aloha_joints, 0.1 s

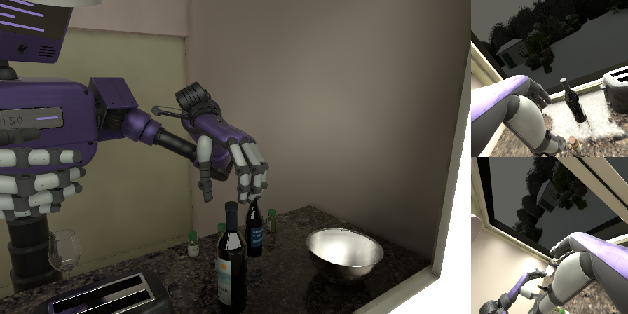R joints 44 37 -25 130 64 -49 101, 668 -46 407, -7 100 -1, 99 6 -15, 168, tips 26 -18 216, 37 182 218, 7 183 219, -22 184 213, -49 181 180. L joints 52 43 -23 128 41 -96 51, 761 336 230, 24 -17 -96, -97 -8 -23, 111, tips 27 -13 218, 37 -150 219, 7 -151 219, -22 -152 213, -48 -155 191. Torso joints 353. Camera 1329 -194 525, -69 69 -24, 71 70 -1
[0.906, 0.753, -0.399, 2.233, 0.710, -1.676, 0.887, 0.66, 0.027, -0.013, 0.218, 0.037, -0.150, 0.219, 0.007, -0.151, 0.219, -0.022, -0.152, 0.213, -0.048, -0.155, 0.191, 0.774, 0.637, -0.429, 2.271, 1.116, -0.857, 1.759, 1.00, 0.026, -0.018, 0.216, 0.037, 0.182, 0.218, 0.007, 0.183, 0.219, -0.022, 0.184, 0.213, -0.049, 0.181, 0.180, 0.353]

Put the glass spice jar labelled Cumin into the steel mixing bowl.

[0.930, 0.731, -0.481, 2.197, 0.719, -1.699, 0.809, 0.66, 0.027, -0.013, 0.218, 0.037, -0.150, 0.219, 0.007, -0.150, 0.219, -0.022, -0.151, 0.213, -0.048, -0.155, 0.191, 0.774, 0.638, -0.429, 2.270, 1.119, -0.856, 1.757, 1.00, 0.026, -0.018, 0.216, 0.037, 0.182, 0.218, 0.007, 0.183, 0.219, -0.022, 0.184, 0.213, -0.049, 0.181, 0.180, 0.353]
